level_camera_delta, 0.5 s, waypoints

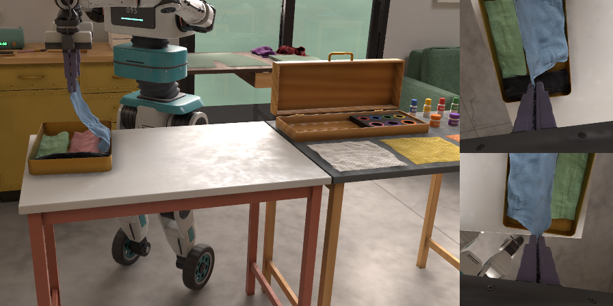R -513 382 1789, 1 100 0, -98 1 -21, 2. L -463 381 1560, 0 100 0, 98 0 21, 2. Base. Camera 618, 1 35 94, 100 -3 0

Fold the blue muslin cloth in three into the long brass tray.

R482527495500500500498 L482528496500500500501 B500500500
